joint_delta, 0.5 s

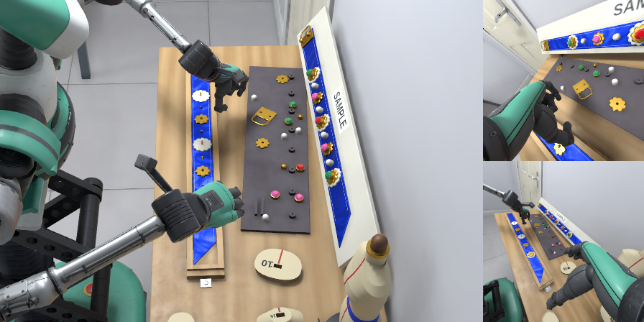R joints 74 97 -53 123 128 -61 -6, 391 -242 278, -21 37 -91, 80 60 6, 96, tips 15 -12 123, 21 106 124, 4 106 125, -13 107 122, -28 104 102. L joints 69 67 -76 123 36 -93 111, 477 289 70, 6 -6 -100, -60 -80 1, 32, tips 15 -14 109, 15 -79 110, 6 -43 74, -10 -40 66, -22 -39 59. Torso joints 207. Base. Camera 394 -1116 1305, 6 70 -71, 100 -6 2

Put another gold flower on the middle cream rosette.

R500500500500501500500500t500500500 L535247499279490383508501t499501500i500500500m500500500r500500500l500500500 B500500500
